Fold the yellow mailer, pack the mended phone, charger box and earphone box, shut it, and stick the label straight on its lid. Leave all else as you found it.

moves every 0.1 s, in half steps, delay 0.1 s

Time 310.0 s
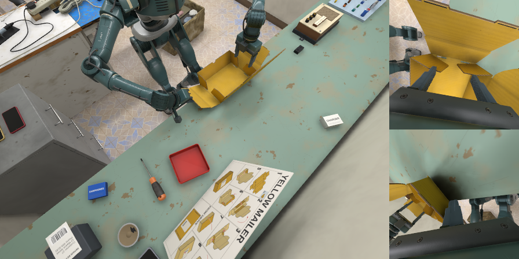C566 R492685366553571546426566485000e395644375 L555678417500600499566499425082e566614491

R536460526482484498500
R538466528478480500540
R540474528474478500533
R540484528474478500540 L502532506502500502495
R536494524480480500538 L502534506
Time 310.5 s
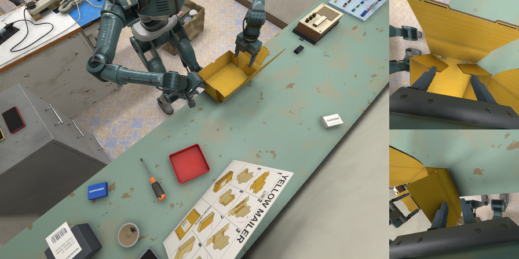C566 R502676374547579540432561460034e403640372 L555678417500600499566499425082e566614491

R534504522488484498500 L502538506504500502495
R530510518494490498500 L502540506504500502495
R526516516496494498500 L502544506
R526520516 L502544506504502502495
R526522518500498500495 L502546506504502502500
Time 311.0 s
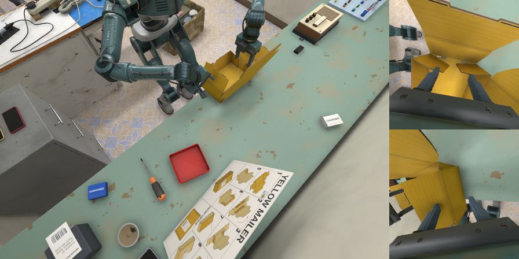C566 R509677379544582537438557447067e411640372 L555680417500600499566499425062e566614491

R524518518 L504544508504500502495
R522510516502500500495
R520504514502500500495e512498500 L506538508504500502495
R520504512e512496500
R514504508500500502495 L504534506502500502495
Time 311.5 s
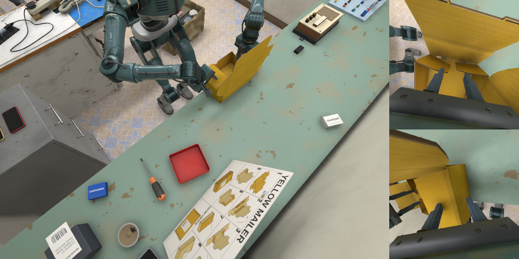C566 R514679383544581538438558447056e415641372 L555681417500600499566499425046e566615491

hold
R502504500500500500495 L504528504502500500495
hold
hold
hold
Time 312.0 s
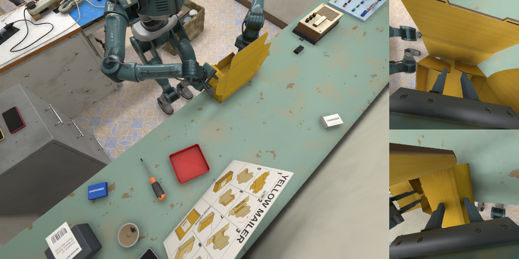C566 R515679384544581538439558447047e417640372 L555682417501600499566499425033e566615491

R502512498488502512495
R504516496476504520500
R506520496472506522500
R508520496470506522500
R508522494468506520500
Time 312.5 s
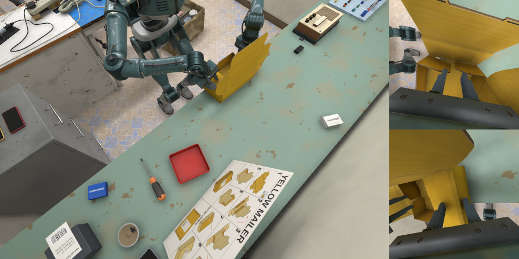C566 R515680384535591523431541440042e421637372 L555682417501600499566498425033e566615491

R510524490466506514500
R510524488466506510500
R510524488466504510503 L500526506
R510526486466504510500e534486506
R508528486466504508500 L500526506504500504500
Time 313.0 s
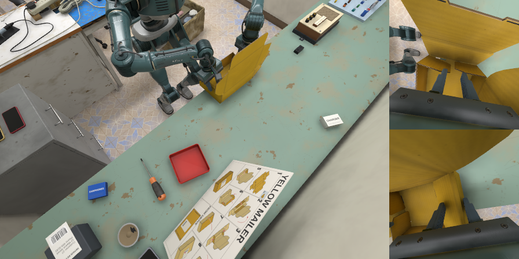C566 R518685382525597492426514435045e430633372 L555682417501600499566498425033e566615491

R508528482466502504500
R508530480468500502500 L500524506
R510530480470500500500 L500512506
R508528482472500500493 L500498506
R504518486480500500500 L498482504
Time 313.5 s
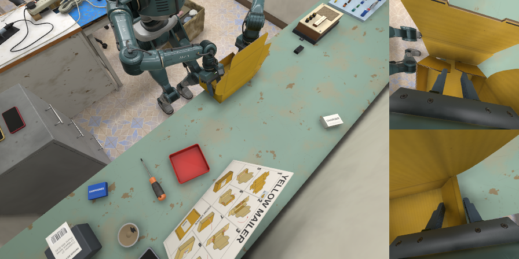C566 R520692378523591464425493435045e436632374 L555682417500600500566500425033e566615491

R498508490488500500493 L498468502e498478504
R494504492496500500493 L500464500
R492502492500500500493 L500468500
R492500494500502500493 L500482500
R494498494500502498493
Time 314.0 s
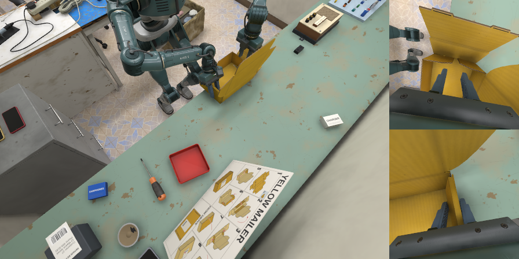C566 R519693376523588458425489435025e436633374 L555674418499600500566501425034e566611491

R496498496504500496493
R496498496506500494493
R496500498506500492493
R500500498508500490494
R500500498506500494496
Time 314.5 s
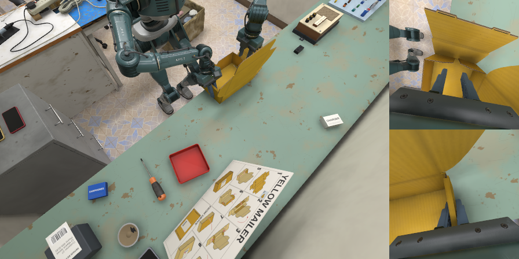C566 R518693375528588462424496435010e432634373 L555674418499600500566501425034e566611492

R500502500502500498497
hold
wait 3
R498500500 L500498502
R496500500 L498498502
L498498502
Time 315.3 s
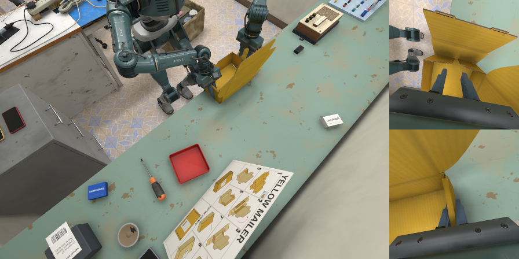C566 R518693375530588464424499435009e430634373 L555674418499600501566501425034e566611492

hold
hold
R500502500500500500505 L506488506492514500497
L512474512486526502500
L516468516484530502500
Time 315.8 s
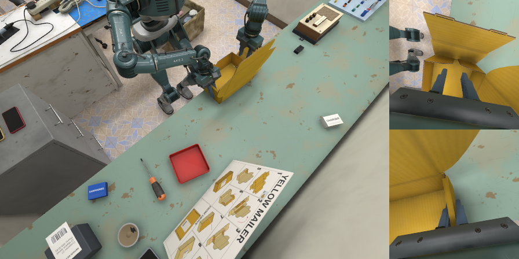C566 R517693375530588464424499435013e430634373 L555673419499600498563499423033e567610493

R500502502500500500497 L516470514482530502497
L516468514482530502500
R498502502500500500497 L516468516484530502497
L516472516484532502500
R500500500 L518478518484532502497
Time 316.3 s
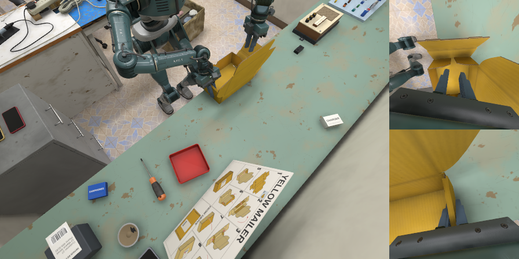C566 R517693375530588464424499435009e430635373 L560664423495598483539487409025e571610506

L520486520484530502500
L524492520482530502497
R500504498 L528498522484530502500
R500508498 L530500524484530502497
R500516500e500500500 L530500524484530502500
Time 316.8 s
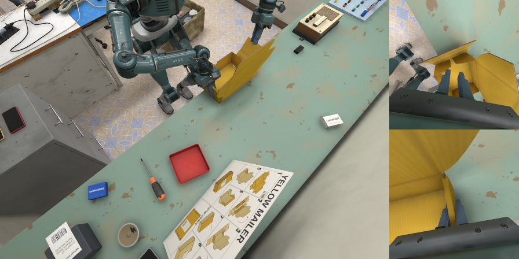C566 R517693375530588464424500435009e430635373 L565660428486595471512472405019e574614519

R500522500 L528500524484530502497
R500526500 L528502522484530502500
R500530500 L528502522484532502497
R500534500 L530506522484532502500
R500540498 L528510520484530502497
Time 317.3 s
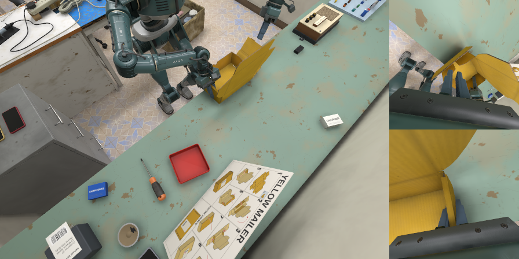C566 R517695375530588464424500435009e430635373 L573660435474589462486458410009e575619529

R500540498 L526516518484530502500
R500540498 L524522516484530502497e498514516
R500540498 L524526514484530502500
L524528514484530502500
L522530514484532504500
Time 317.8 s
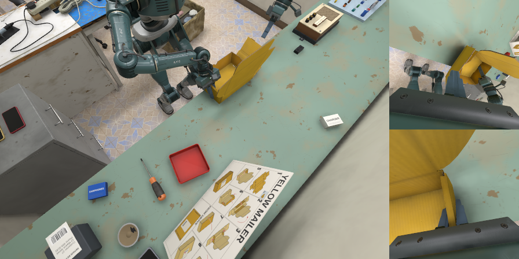C566 R517695375530589465424500435009e430636373 L579664441461582458464444425000e575624533

L520528514484530502500
L512518508490518500500
hold
hold
hold
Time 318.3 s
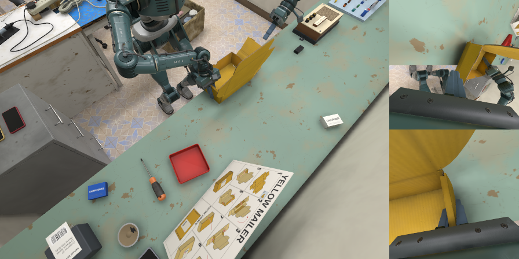C566 R517696375529589465424499435009e430636373 L582669444452576458451436440000e575629533

hold
L504502496
L506504494
L504504492
hold
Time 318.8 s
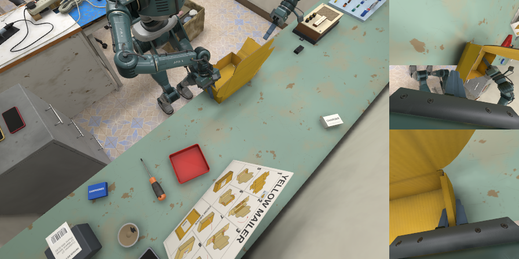C566 R517696375529589465424499435009e430636373 L583669444452577458451436440000e575628533

hold
hold
hold
hold
R500536496498498498497 L500506496
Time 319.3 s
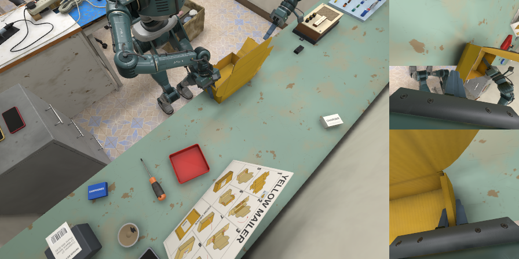C566 R517696375529589465424499435009e430636373 L583669443452577458451436440000e575629533

R500534496 L488526484
R500530496496500496505 L476550472502500502500
L468560468
L466554468
R502530496496500498500 L464528466
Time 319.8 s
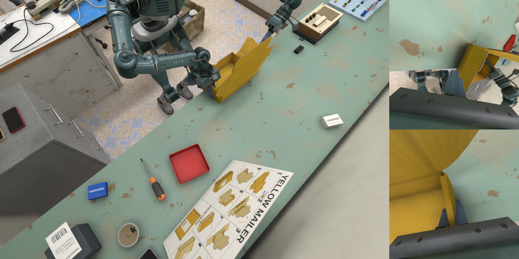C566 R517696375529589466424500435009e430636373 L578677439451577458452436440000e575632530

L460500464500502500520
L460480464504502496500
L460472464506502492540e502472472
L462478464502508488540
L466492464498516486540
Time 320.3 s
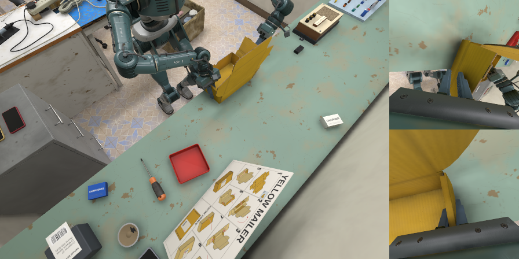C566 R517696375529589465424499435009e430635373 L567677430453579461449439439020e575630524

L470508466496516488539
L472516470496510494500
L474522474498504498500
L478522476500502500495
L478514478500502500495
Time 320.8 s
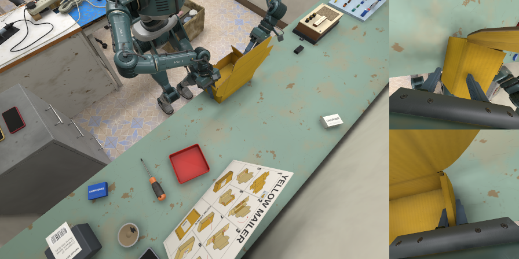C566 R517696375529589466424500435009e430635373 L559678423456582463438443446064e575630517

L482510482
L484506484500500502495
L484504484500500502495
L490504490502500500495
L496504494
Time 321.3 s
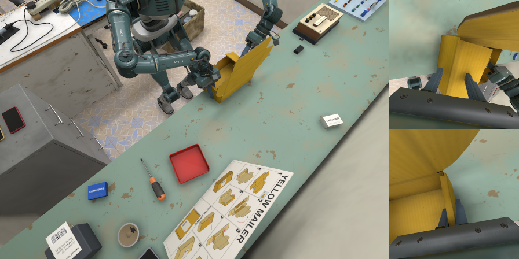C566 R517696375529589465424499435009e430635373 L555679418456582463438442447054e574631513

L500506498500500500495
R500530496 L502506498500500500497
hold
hold
L502512498508498488496
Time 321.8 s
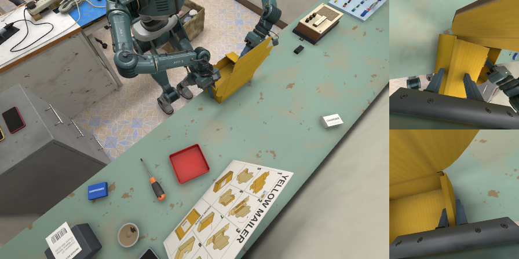C566 R517696375529589466424500435009e430635373 L554679418456582463438442447046e574631513

L502518496516496474500
L502520496518494468500
L504518494518494468500
L506520492514494468500
L508522490508494466500
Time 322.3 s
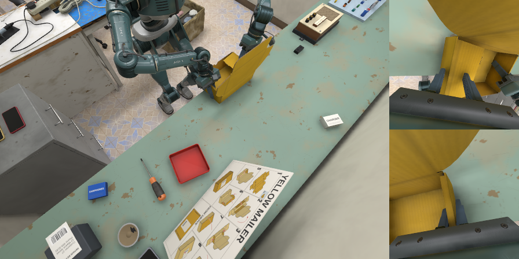C566 R517696375529589466424500435009e430635373 L554682417478594472429466439042e573625507

L510522490504496464500e492474474
L510520488504496464500e490474472
L512522488502496466500e488480468
L514528490502496466500e488488470
L516530488500498468500e490498474
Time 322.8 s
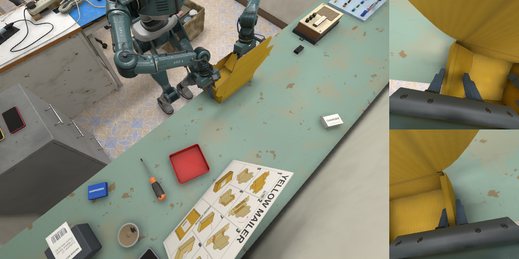C566 R517696375529589466424500435009e430635373 L556686415511596475424491435042e571619500

L518530488498500470500e490502474
L518532490496500470500
L516530490496500472493
L514522494498500482500
L512512498500500490500
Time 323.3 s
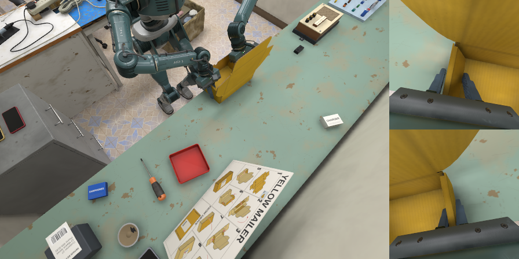C566 R517696375529589466424500435009e430635373 L560693412536589472425510435036e568619493

L512506502500500496493
L514506506
L516504508502498500493
L516504508502498500500
L516504506500498500493
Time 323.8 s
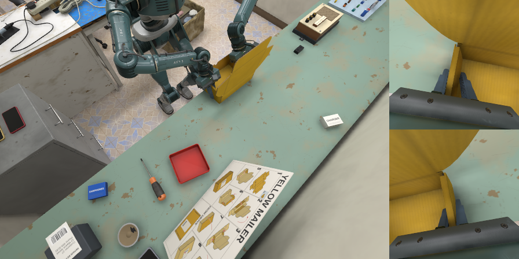C566 R517696375529589466424500435009e430635373 L561693413536588470424509435027e568619494

L516502506498498504500
L514504506496498506493
L514502504494498506500
L512502504496498504493
hold
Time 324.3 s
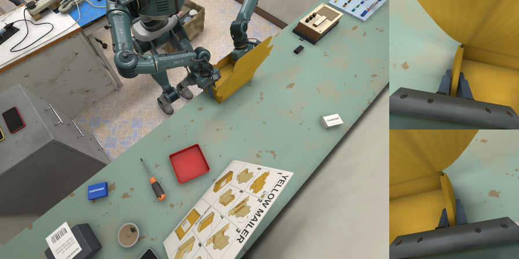C566 R517696376530589466424500434009e430635373 L562693414531588465424501435014e570620499

L510502502502498500496
hold
hold
hold
R502502498500500500500 L502502498500500500497
hold
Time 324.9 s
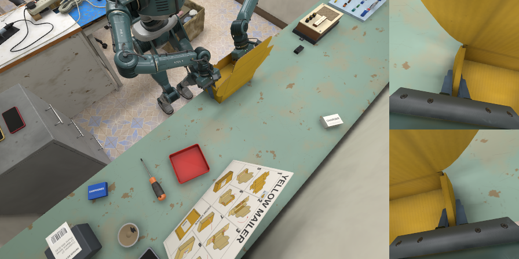C566 R517696376529589466424500435009e430635373 L562693414531588465424501435009e570620499

hold
hold
hold
L500504500500500502505
hold
L500504500
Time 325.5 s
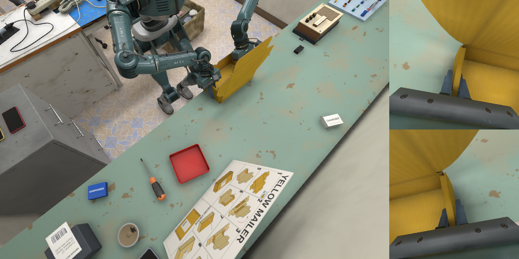C566 R518696375529590467424500435009e431635373 L562693414531588465425501434014e570620499

L500502500498500502497
hold
L500502500500500500497
L500506500
L500510500
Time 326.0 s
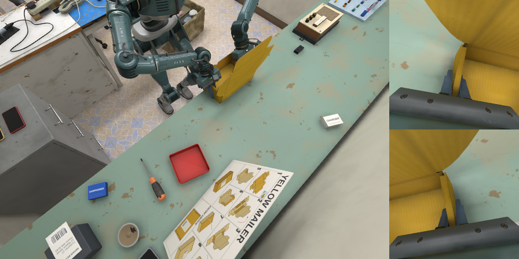C566 R518696376529590466424500435009e430635373 L562694414531588465425500434009e571621499

L500516498
L500522500
L500528500
L500532500
L500536500
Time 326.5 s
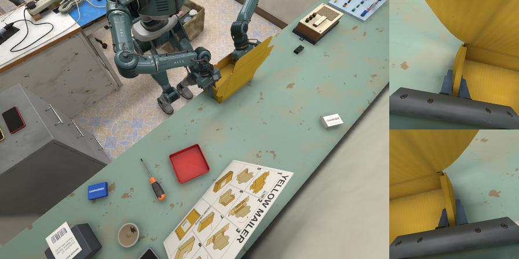C566 R518696376529590467424500435009e431635373 L562695414531588465425501434010e570621499

L500538500
hold
L500536502
hold
hold
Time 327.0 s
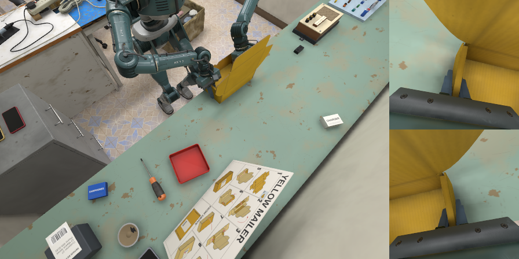C566 R517696376529590467424500435009e431635373 L562695414531588465425500434009e570622499

L500536500
hold
hold
hold
R502502498498500498504 L500536500500500500497
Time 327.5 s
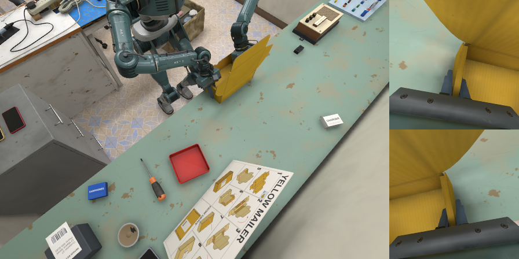C566 R517696376529590467424500435009e431635373 L562696414531588465425500434009e570622499

R502502498498500498515
R500502498
R500504500500500500500
hold
R502502498
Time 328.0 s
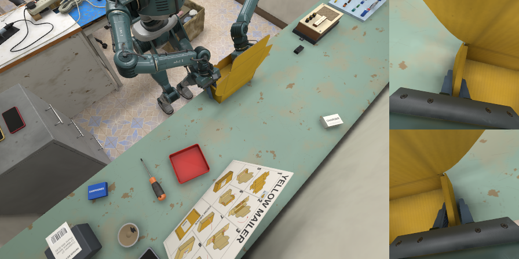C566 R517695376529590466424500435024e430635373 L562696414531588465425501434009e570622499

R500486500504500504500
R500464500512500510500
R500438502520500516500 L500534500
R496420504524498520536 L500530500
R488416506524494520500 L500512500
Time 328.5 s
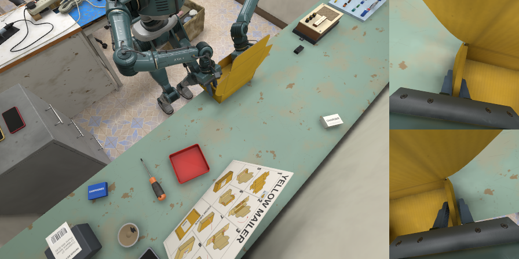C566 R517687376523594474424500435024e432631373 L562696414531588465425501434009e570622499

R474424506520490518500 L500490500
R448438508512480512500e466464492 L500468500e502494506
R424450510504472506500 L504450498498502500500e502470512
R412460510500466502500 L520456500498512500500e504470520
R410464510500464502500 L536466498500520500500
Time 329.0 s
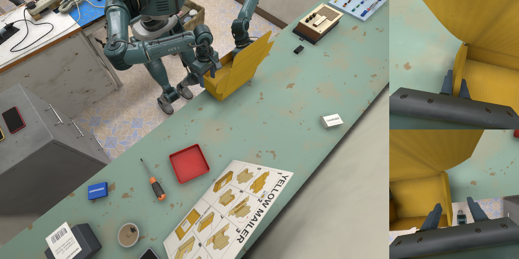C566 R506668378512599489434500425060e426622371 L562690414530589465424500435009e571619500

R410462510500464502500 L532482500500516500500
R410464510500464502500 L516492500498508500500
R408464510500466502500
R408462510500466502500e410490514
R408462510500464502500e414490520
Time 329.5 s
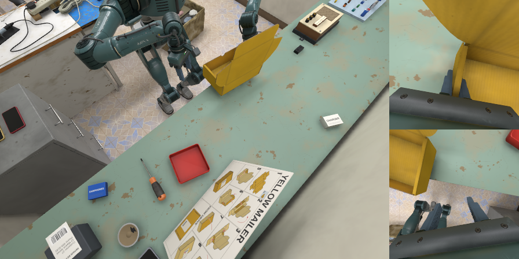C566 R482658381514599494462500408060e402620371 L568685413526588462417500444009e572617505

R416466510500466502500e420496522
R448480506500480502500e454496516
R482494502e482498506 L500500500500500502500
hold
R500502500500500500500
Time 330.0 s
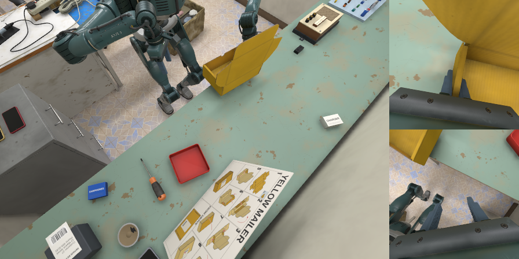C566 R465651383514599497483499401060e386618375 L568685414526589462417500444009e572617505

hold
hold
hold
L498500502
L496500504
hold
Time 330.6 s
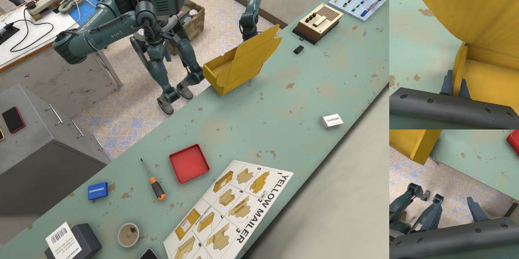C566 R465651383514599497484499401060e386619375 L568685414526589462417500444009e572617505

hold
hold
B501499500
B502496502
B505492504
R500500498 B508488506
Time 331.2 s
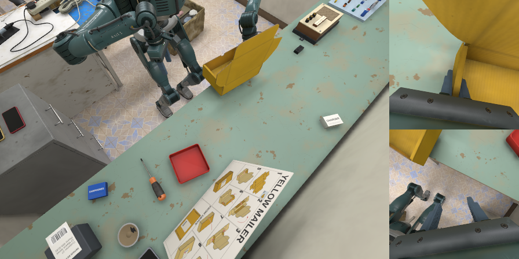C566 R465651382514599497484499401060e386619375 L568685413526589462418500443009e572617505

B510484508
B512480509
B515477511
B517474513
B519471514
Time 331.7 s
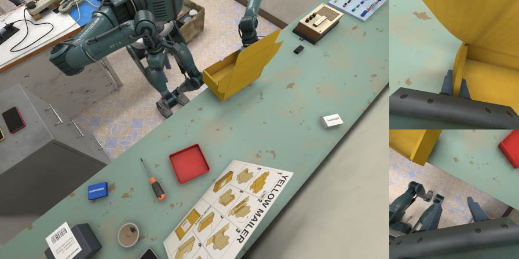C566 R466651371514599497487499401060e387618362 L567685406527589463420500440009e569617498

B520468515
B521466516
B523464517
B524463518
B524462519
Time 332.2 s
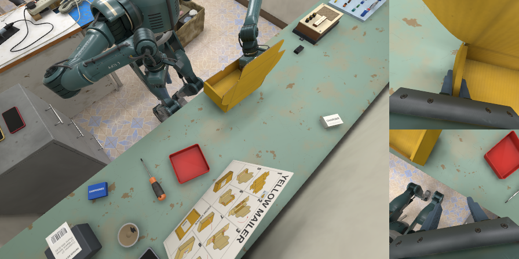C566 R468651352515599498493499400060e390619339 L567685392530589464423500436009e563617485

B524462519
B525462518
B525463518
B524464518
B522465517
